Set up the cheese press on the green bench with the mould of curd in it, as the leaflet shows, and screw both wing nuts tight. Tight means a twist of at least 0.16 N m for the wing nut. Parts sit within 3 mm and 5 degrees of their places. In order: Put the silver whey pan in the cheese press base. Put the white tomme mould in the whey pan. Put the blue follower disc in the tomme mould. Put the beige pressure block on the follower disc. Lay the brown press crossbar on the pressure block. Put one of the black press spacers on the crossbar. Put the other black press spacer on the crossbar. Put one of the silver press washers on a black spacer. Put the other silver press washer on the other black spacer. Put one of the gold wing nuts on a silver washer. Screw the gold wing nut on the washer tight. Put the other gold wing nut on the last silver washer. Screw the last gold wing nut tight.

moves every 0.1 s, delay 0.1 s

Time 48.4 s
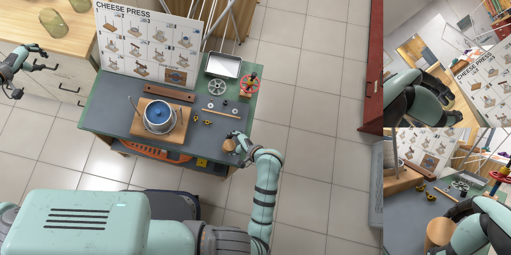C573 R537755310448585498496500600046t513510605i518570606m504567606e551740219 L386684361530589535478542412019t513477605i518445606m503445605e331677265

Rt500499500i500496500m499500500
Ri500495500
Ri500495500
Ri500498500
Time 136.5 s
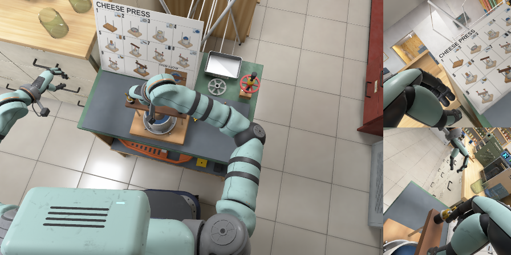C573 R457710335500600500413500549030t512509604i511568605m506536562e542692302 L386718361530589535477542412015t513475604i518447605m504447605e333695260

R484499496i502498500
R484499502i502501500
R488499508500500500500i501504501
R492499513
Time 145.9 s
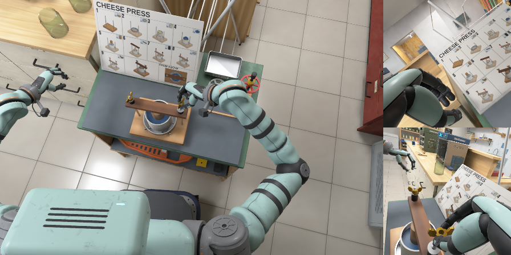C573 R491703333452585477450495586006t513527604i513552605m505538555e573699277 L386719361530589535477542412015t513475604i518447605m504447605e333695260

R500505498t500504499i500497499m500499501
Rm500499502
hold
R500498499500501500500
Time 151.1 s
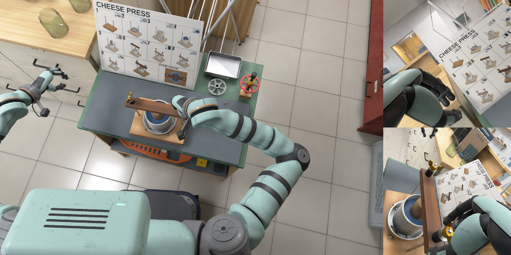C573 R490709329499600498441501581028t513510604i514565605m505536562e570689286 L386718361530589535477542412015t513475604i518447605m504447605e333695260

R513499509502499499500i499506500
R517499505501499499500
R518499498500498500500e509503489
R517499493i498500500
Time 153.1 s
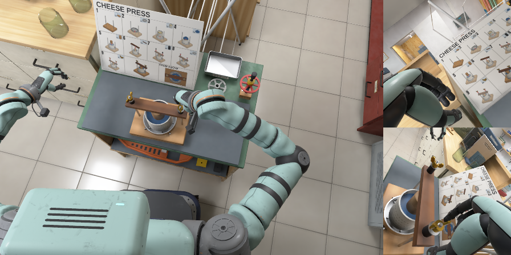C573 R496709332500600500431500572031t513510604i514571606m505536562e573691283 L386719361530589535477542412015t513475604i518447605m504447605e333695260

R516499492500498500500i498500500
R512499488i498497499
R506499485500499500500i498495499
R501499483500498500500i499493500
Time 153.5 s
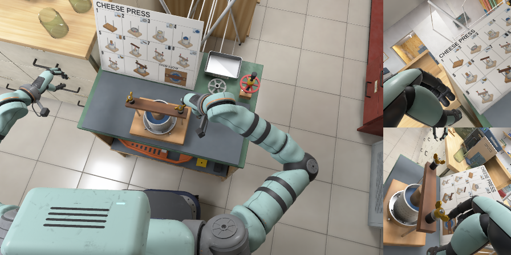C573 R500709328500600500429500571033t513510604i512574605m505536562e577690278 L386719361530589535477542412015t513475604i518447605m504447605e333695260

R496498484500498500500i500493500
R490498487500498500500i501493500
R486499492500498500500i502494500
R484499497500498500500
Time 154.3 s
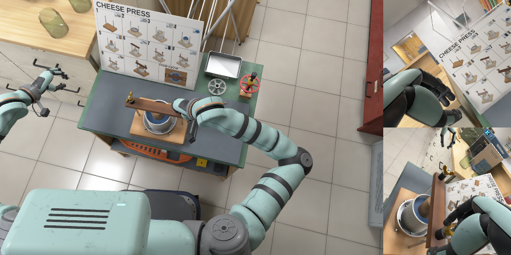C573 R491709327500600500425501567027t513510604i513563605m505536562e571691284 L386718361530589535477542412015t513475604i518447605m504447605e333695260

R505500515501498500500i500507500
R510499513500498500500i500506500
R514499509i499505500
R517499504501499500500i499503500
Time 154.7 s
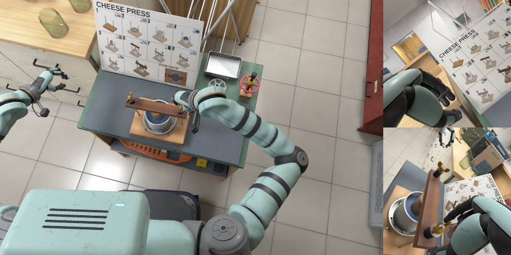C573 R495709333500600499424501564031t513510604i514570606m505536562e571692283 L386719361530589535477542412015t513475604i518447605m504447605e333695260

R518499497501498500500i498501500
R516499491500498500500
R511499486i498497499
R506499484500499500500i499495499
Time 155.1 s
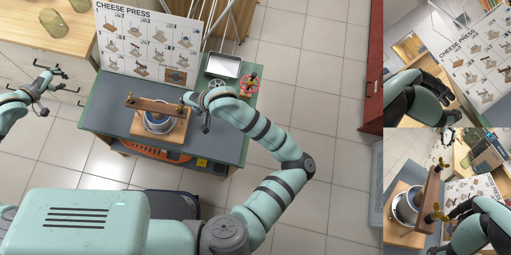C573 R501710330500600500422500562033t513510604i512575605m505536562e576691278 L386719361530589535477542412015t513475604i518447605m504447605e333695260

R500499484500498500500i500493500
R495498484500498500500i501493500
R490498488500498500500i502493500
R486499492500498500500i502495500
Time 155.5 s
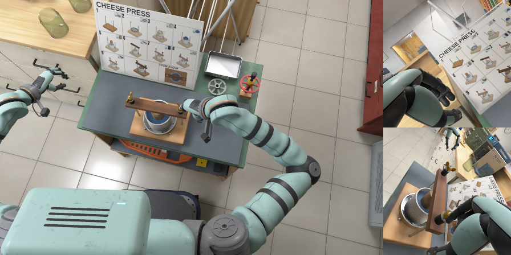C573 R499710324500600501420500561030t513510604i511568605m505536562e577691277 L386718361530589535477542412015t513475604i518447605m504447605e333695260

R484499498499498500500e488506512
R484499505499498500500i502500501
R488499510500498500500i501503501
R493499514500498500500
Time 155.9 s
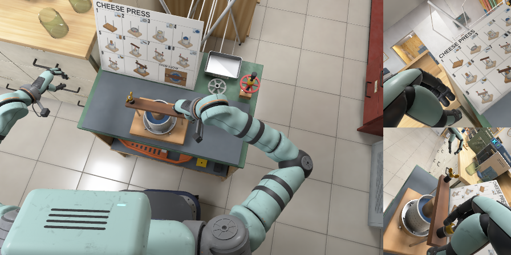C573 R493710326500600500419501558027t513510604i513563605m505536562e572692282 L386718361530589535477542412015t513475604i518447605m504447605e333695260

R499499515500498501500i500506500
R504499514501498501500i500506500
R505499510501499500500i500506500
R503499505t500503500i499498500
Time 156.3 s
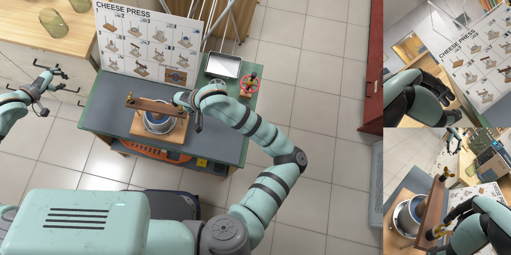C573 R493710332500600500417500556030t513510604i514569605m505536562e570693284 L386718361530589535477542412015t513475604i518447605m504447605e333695260

R497500501t500509500i498490500
R492500500t500502500i499499500
R494499499t500507499i500495499m500500499
Rt501511498i501491498m500500497
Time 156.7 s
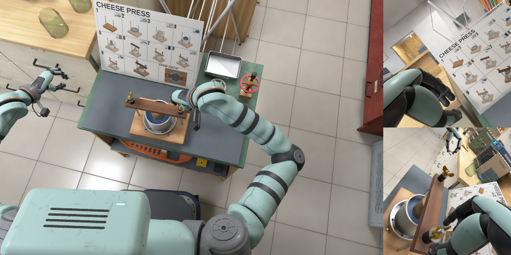C573 R491710333500600500417500556022t513515604i513564605m505536562e569693286 L386719361530589535477542412015t513475604i518447605m504447605e333695260

Rt501513498i501488498
Rt500500501i500499501m500500501
Rt500497501i499503501
R500499499500508500500t500497501i499503501
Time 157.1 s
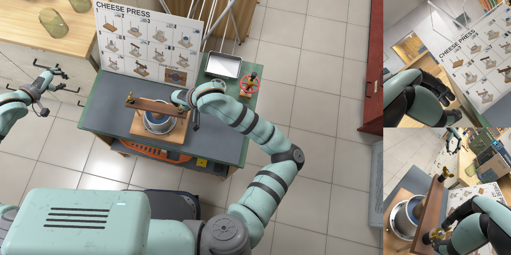C573 R491710333500600500418500558014t513521604i513558605m506536562e569693286 L386718361530589535477542412015t513475604i518447605m504447605e333695260

R500499500500526500500t500500501m500501500e500496502
R500499499500539500500t500501500i500499500m500500499
R501499499500542500500i500498500
R501499499500541500500t501502500e490484514
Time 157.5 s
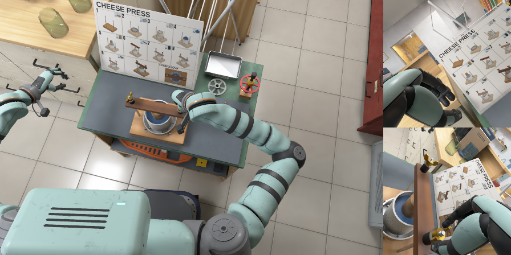C573 R491710333500600499454501589014t512521605i513558605m506536561e568688288 L386718361530589535477542412015t513475604i518447605m504447605e333695260

R500498499500538500500t501502500
R500498499501534500500
R500498499501531500500
R501498499500529500500
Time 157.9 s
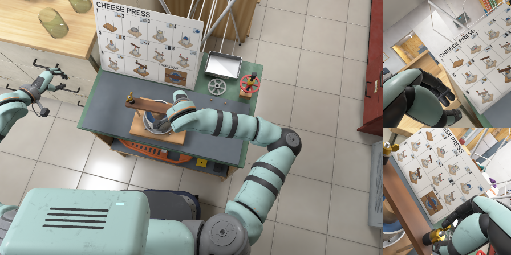C573 R490710333500600500506500600014t509521605i514558606m506536561e562679295 L386719361530589535477542412015t513475604i518447605m504447605e333695260

R501498499500527501500
R501498499500521500500
R502498499500511500500
hold
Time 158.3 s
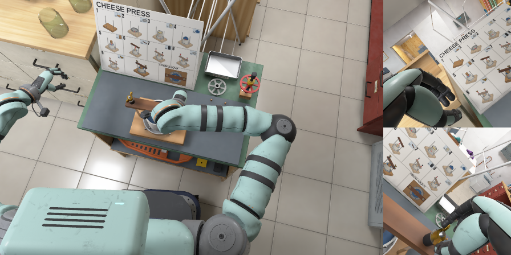C573 R490710333500600500534500594013t507521604i514557606m506536561e556670300 L386719361530589535477542412015t513475604i518447605m504447605e333695260

hold
R502499498499485500500e509524493
R502497498500472500500t505501500
R502490499501480501500m500500501
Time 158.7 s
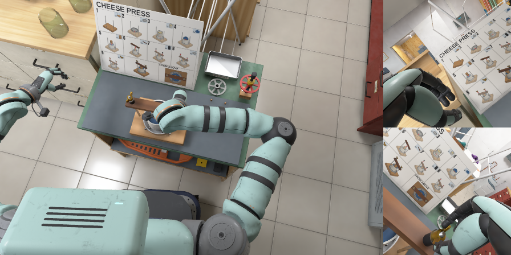C573 R490709333500600500510500599012t511522604i513557605m506536561e560678297 L386718361530589535477542412015t513475604i518447605m504447605e333695260

R501483499t502500500
R501484499500499500500t501496500i499504500
R504488499t501487501i500513501
R516496498502500501500t500483500i500517500
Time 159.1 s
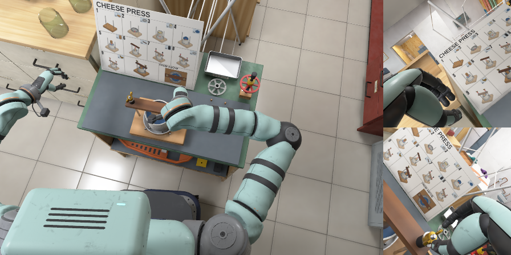C573 R491704333500600500507500600019t513518605i513562606m506536562e562675296 L386719361530589535477542412015t513475604i518447605m504447605e333695260

R529502498505501502500t500485500i500514500m500500501
R541508497506502502500
R547513497507502502500e537521460
R548518497508502502500
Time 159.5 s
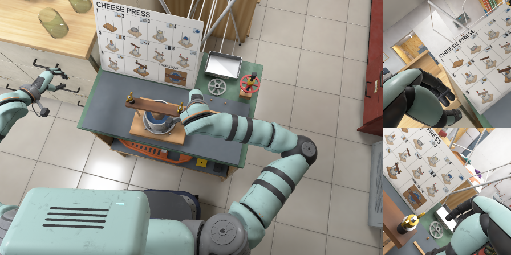C573 R507708332497600509509492599040t512503605i513575606m506536563e576681282 L386718361530589535477542412015t513475604i518447605m504447605e333695260

R546523497508503502500
R542529496508503502500
R537533494508502502500
R535535489508502502500
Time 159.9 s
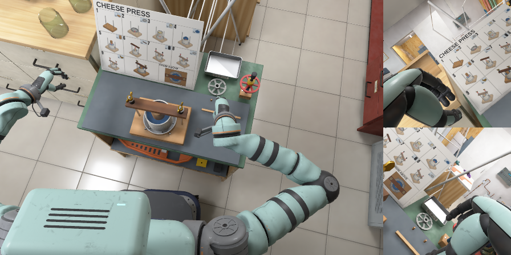C573 R525720331494598521513480597041t513502605i513576606m506536563e589687260 L386718361530589535477542412015t513475604i518447605m504447605e333695260

R534534482508503503500
R534529475508503503500
R534522469508503502500
R532514464508502502500
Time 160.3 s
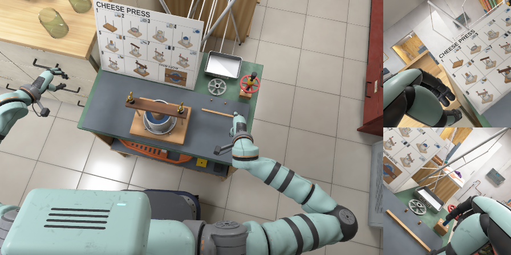C573 R540733321492594533518469593041t513502605i513576606m506536563e595683237 L386718361530589535477542412015t513475604i518447605m504447605e333695260

R529506461508502502500
R524500461507503502500e501455470
R519496464506502501500e498454482
R513495473504501501500e496464491
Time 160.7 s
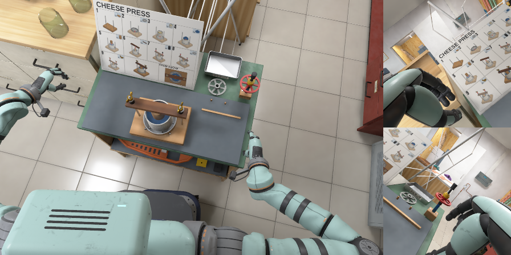C573 R551734305490590543521460589041t513502605i513576606m506536563e596664223 L386718360530589535477542412015t513475604i518447605m504447605e333695260

R508496483503501501500e497480494
R505498491e498492497
Re500497498
R501498499
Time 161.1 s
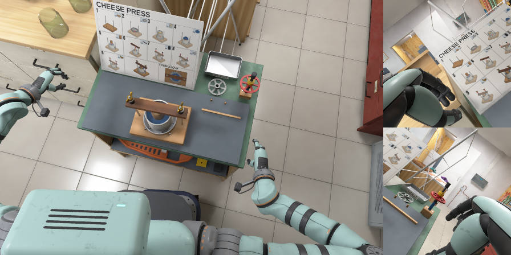C573 R553734300490589545522458588041t513502605i513576606m506536563e595658221 L386718361530589535477542412015t513475604i518447605m504447605e333695260

hold
hold
hold
hold
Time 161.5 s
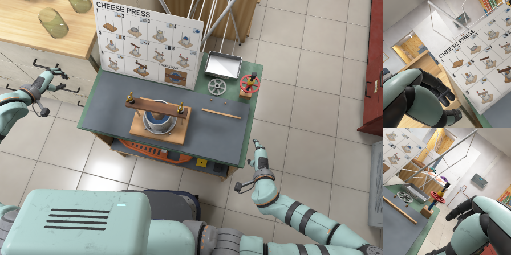C573 R553734300490589545522458588041t513502605i513576606m506536563e595658221 L386718361530589535477542412015t513475604i518447605m504447605e333695260

hold
hold
hold
hold
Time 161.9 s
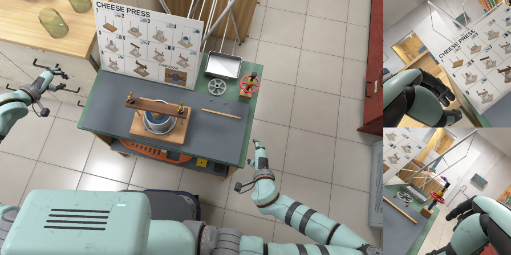C573 R553734300490589545522458588041t513502605i513576606m506536563e595658221 L386718361530589535477542412015t513475604i518447605m504447605e333695260

done
